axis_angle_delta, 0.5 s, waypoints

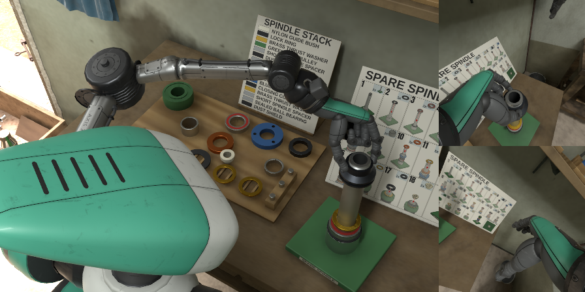R 467 -407 404, 2 0 -100, 100 3 2, 96, tips 15 -12 123, 21 106 124, 4 106 125, -13 107 122, -28 104 102. L 487 -128 293, -32 -47 -82, -81 58 -1, 27, tips 14 -18 124, 14 -76 125, 6 -45 63, -10 -43 56, -22 -42 51. Base. Camera -149 -341 1050, 51 44 -74, 61 -79 -5

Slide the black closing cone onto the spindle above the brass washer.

right position: -0.1 0.0 0.0
left position: -0.1 0.0 -8.6; rotation: -0.88 0.43 -0.19 0.8; gripper: 1.2; thumb: 0.2 -2.3 -0.6; index: 0.3 2.4 -0.6; middle: 0.0 0.0 0.1; ring: 0.1 0.1 0.1; little: 0.0 0.0 0.0
base: 0.0 0.0 0.0
